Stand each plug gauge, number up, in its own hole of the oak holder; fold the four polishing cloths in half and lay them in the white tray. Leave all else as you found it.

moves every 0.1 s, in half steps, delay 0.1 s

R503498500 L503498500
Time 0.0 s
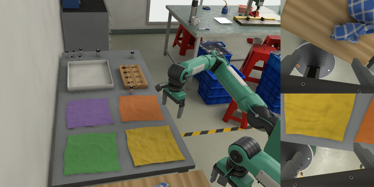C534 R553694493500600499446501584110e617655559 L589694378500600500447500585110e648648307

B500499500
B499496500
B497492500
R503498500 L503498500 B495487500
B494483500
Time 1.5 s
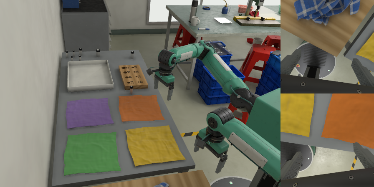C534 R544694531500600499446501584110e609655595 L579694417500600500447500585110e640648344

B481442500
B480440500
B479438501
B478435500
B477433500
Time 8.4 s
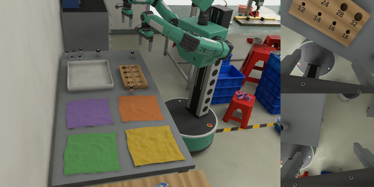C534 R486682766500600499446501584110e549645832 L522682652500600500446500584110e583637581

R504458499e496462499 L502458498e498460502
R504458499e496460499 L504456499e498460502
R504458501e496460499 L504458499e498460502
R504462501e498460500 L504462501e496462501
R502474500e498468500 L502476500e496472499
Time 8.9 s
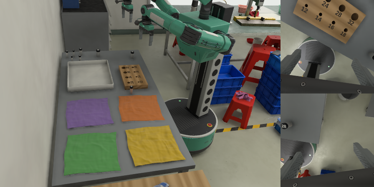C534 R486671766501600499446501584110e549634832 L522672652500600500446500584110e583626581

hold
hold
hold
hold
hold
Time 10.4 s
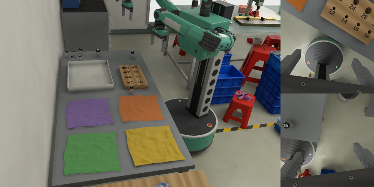C534 R486669766501600499446501584110e549630832 L543671626500600500446500584110e606627558

L563504424e585520453
L563504424e586520459
L565504424e590520464
L565504424500500500500e593526466
L563504424e594524472
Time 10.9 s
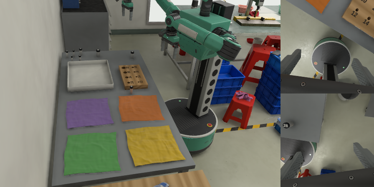C534 R486669766501600499446501584110e549630832 L559673605500600500446500584110e630632546

L563506424e594524478
L563504424e593524484
L563504424e594526488
L565504422e594526494
L563504424e591526498
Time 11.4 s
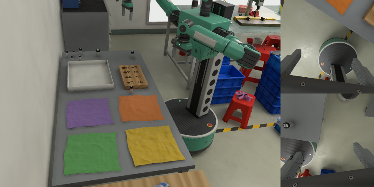C534 R486669766501600499446501584110e549630832 L575674585500600500446500584110e655638541

L562504426500502500500e586526503
L563504424e586528507
L563506424e579524513
L560506425
L555504433
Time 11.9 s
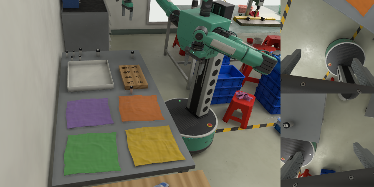C534 R486669765500600499446501584110e549630832 L592676565500600500447499585110e679645542

L546502444
L533500462
L521500477
L511500489
L504500497
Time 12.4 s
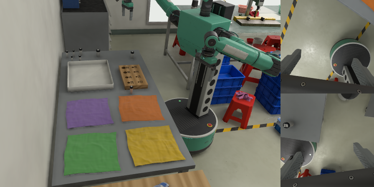C534 R486669765500600499446501584110e549630832 L602677552500600500447500585110e691649545

hold
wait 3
L502498502
L504496503
hold
hold
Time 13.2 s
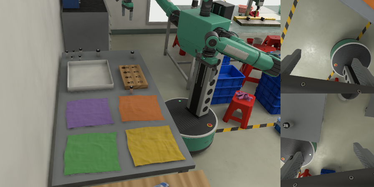C534 R486669765500600499446501584110e549630832 L603676552500600500447500585110e691649545

L502500500
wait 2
R502504500500502500500
R504512499498504500500e496510501
R505522495496508497500e494520503
R505530491496510497500e488530502
R506540487497512496500e484540502
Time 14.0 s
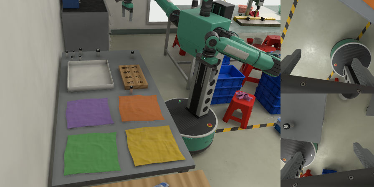C534 R486671765501600498448502586110e549632833 L603677552500600500447500585110e691649545

R507546479495512495500e482546502
R508552471495514495500e474552497
R511554461495516495500e471554494
R512556453497514496500e465552489
R514554443497512496500e460550485
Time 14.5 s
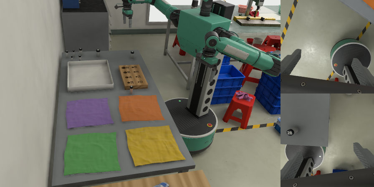C534 R488684758505600494460508591110e544644833 L603677552500600500447500585110e691649545

R517552436499512496500e451548477
R519546432499512496500e451542471
R520540428500510498500e450536467
R522536428502508500500e448528463 Le498498502
R523530430502508502500e449518461 Le498498502
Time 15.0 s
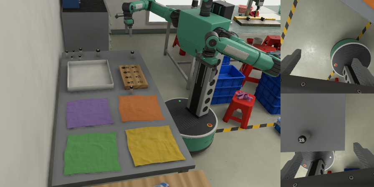C534 R492697741508599492470510595110e532655826 L603677552500600500447500585110e691649545

R525524435504506503500e451510459 Le498500502
R522520442505506505500e453502459 Le498500502
R521514450505506505500e457496462
R520510456505504505500e464492465 Le498500500
R519508464503504504500e468488467 Le500500500
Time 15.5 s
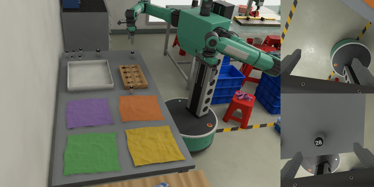C534 R497704725505600496476505597110e520657816 L603677552500600500447500585110e692649545

R514506474503504506500e477490473
R513504481503502504500e481488477 Le500498500
R510502487503500504500e485486480
R505500493
hold
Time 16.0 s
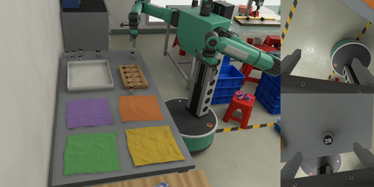C534 R501706718500600500478500598110e514654810 L603677552500600500447500585110e692649546

hold
hold
hold
R502498500500502500500
R502498502
hold
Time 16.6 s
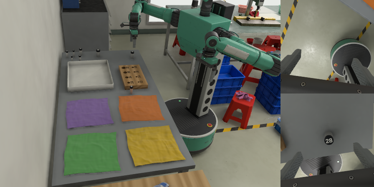C534 R501706717500600500479500598110e513654809 L603677552500600500447500585110e692649546

R502498502
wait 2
R502508502500500500491
R504518503500498500471
R503532504
R503540504500500500474
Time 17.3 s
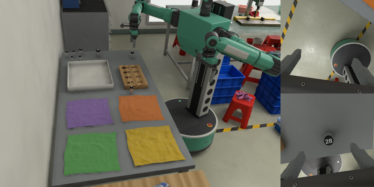C534 R501708717500600500478500598087e514654810 L603677552500600500447500585110e692649546

R503546504
R503546506500500500493
R501546504
R502546502
R502540500
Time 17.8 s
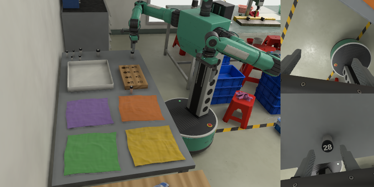C534 R501720718500600500478500598054e514657810 L603677552500600500447500585110e692649546

R502532502
R502524502
R502514500498500500497
R500506500
hold
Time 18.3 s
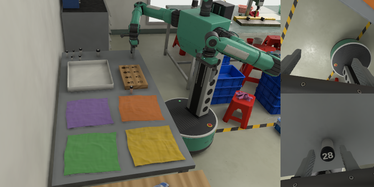C534 R501728718500600500478500598051e514659810 L603677552500600500447500585110e692649546

hold
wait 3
R502498502500500502494
hold
R502498500500500500500
R502498500500500500494
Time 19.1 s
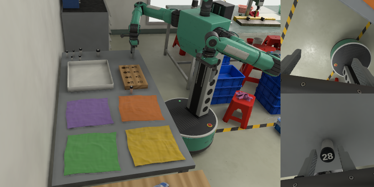C534 R501728719499600500478500598045e514659810 L603677552500600500447500585110e692649546

hold
R502500502500500500494
hold
R502498502500500500494
R500498500
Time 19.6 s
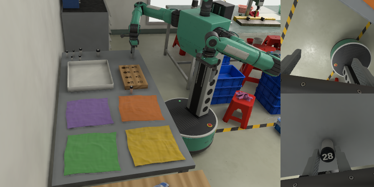C534 R501728718500600500478500598033e514659810 L603677552500600500447500585110e692649546

R500498500500500500494
R502498500
hold
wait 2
R502482500
R502460500
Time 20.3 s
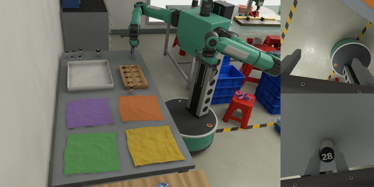C534 R501728718500600500478500598028e514659810 L603677552500600500447500585110e692649546

R502432502
R501418496
R496436467e474480468 Le498498500
R492466436
R487488416
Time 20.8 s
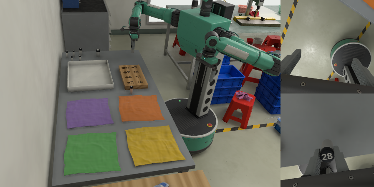C534 R501714716500600500478500598028e513656808 L603676552500600500447500585110e692649546

R486494409
R488496408500500500500
R490494410
R488494410
R488494410e466492409
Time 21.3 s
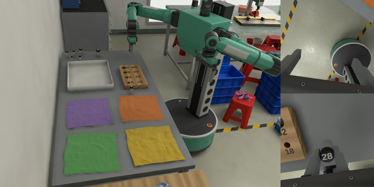C534 R497712693501600501478500598028e498655786 L603677552500600500447500585110e692649546

R488496410
R488494410
R486492409
R488496412
R488500412
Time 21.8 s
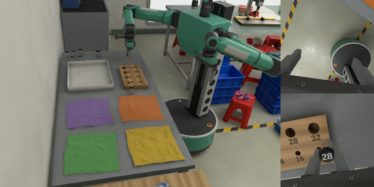C534 R494712668501600501478500598028e491654761 L603677551500600500447500585110e692649546

R487506414
R488514424
R492518438
R493516459
R495508477
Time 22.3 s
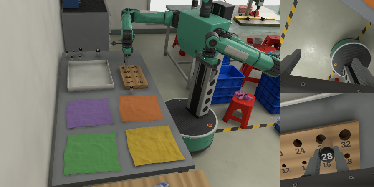C534 R491715647501600501478500598028e490656740 L603677551500600500447500585110e692649546

R499502492
hold
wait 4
R499498504
hold
R501496504
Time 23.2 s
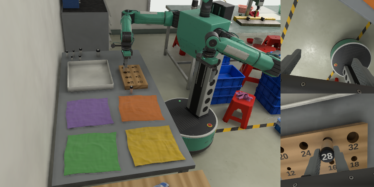C534 R490717643500600500478500598028e490657737 L603677551500600500447500585110e692649546

hold
hold
R501502504
R503508504498500500500
R505510505
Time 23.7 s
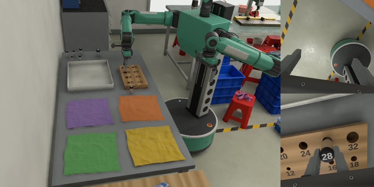C534 R490717644500600500478500598028e490657737 L603677551500600500447500585110e692649546

R503506504498500502500
hold
hold
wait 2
R500498502
R500500502
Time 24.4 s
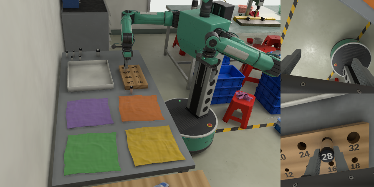C534 R491719644500600499478501598028e490658738 L603677551500600500447500585110e692649546

hold
R502500502
R502502502
R502502502
R500502502
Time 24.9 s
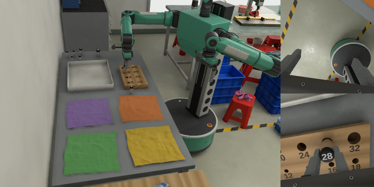C534 R491720644500600499478501598028e490659738 L603677551500600500447500585110e692649546

hold
hold
R501496504
hold
hold
R502500502
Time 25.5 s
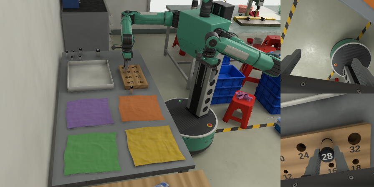C534 R491721644500600499478501598028e490659738 L603677551500600500447500585110e692649546

R502506502
R502512502
R502516502
R502512502
R502508502
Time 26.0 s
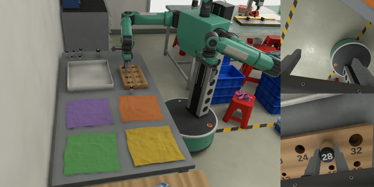C534 R491724644500600499478501598028e490660737 L603677551500600500447500585110e692650546

R502504502
R502502502
hold
hold
hold
R501498504500500498518
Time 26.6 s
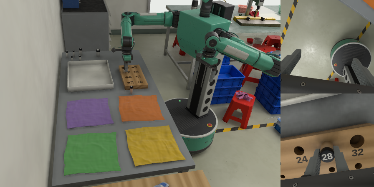C534 R491725644500600499478501598028e490661737 L603677551500600500447500585110e692649546

hold
hold
R500498502
hold
hold
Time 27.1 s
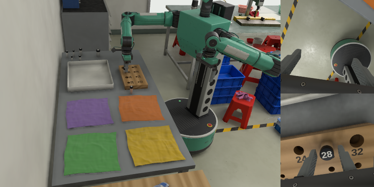C534 R491725644500600499478501598046e490661737 L603677551500600500447500585110e692649546

R500492502
R502478502
R502458498
R504440488
R508442469500502500500
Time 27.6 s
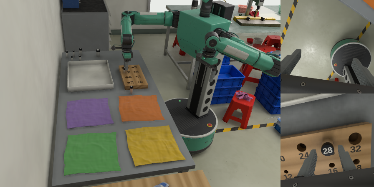C534 R491719643500600499478501598046e490659737 L603677551500600500447500585110e692649546

R516460442
R520482424
R519496418502500500500
R519504418
R521508420
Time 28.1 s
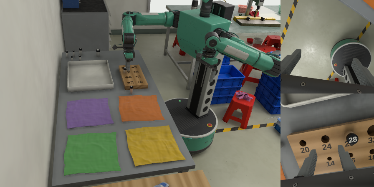C534 R495713626501600500479500598046e492656721 L603677551500600500447500585110e692649546

R519508420
R519508418
R519508418
R521508420
R518506426
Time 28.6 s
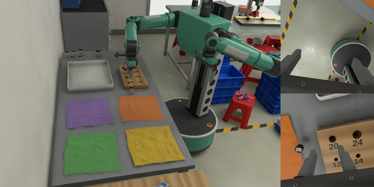C534 R500716604501600501479499598046e501657699 L603677551500600500447500585110e692649546

R517504436
R513504451
R508502467
R504500482
hold
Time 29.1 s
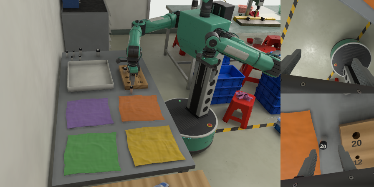C534 R503717589501600501479499598046e511658683 L603677551500600500447500585110e691649546

hold
hold
R498506500498500500497
R496516497498500500494
R497530496
